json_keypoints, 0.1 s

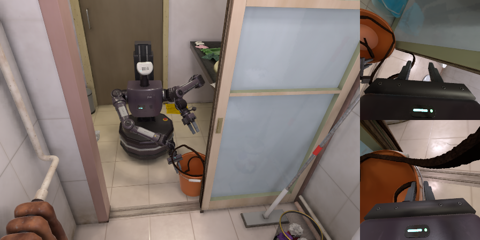R 600 235 242, 65 28 -70, 27 -95 -14, 20. L 596 335 613, 61 43 -66, 59 31 74, 45. Camera 1818 22 1556, -82 13 -56, 13 99 4
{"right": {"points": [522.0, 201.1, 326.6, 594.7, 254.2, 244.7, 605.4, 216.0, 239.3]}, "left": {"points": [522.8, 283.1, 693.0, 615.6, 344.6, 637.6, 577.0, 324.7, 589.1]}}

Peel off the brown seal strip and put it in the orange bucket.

{"right": {"points": [522.3, 200.9, 327.4, 595.9, 251.8, 245.6, 605.2, 218.8, 240.8]}, "left": {"points": [522.9, 282.9, 676.8, 615.7, 344.5, 621.5, 577.0, 324.7, 573.0]}}
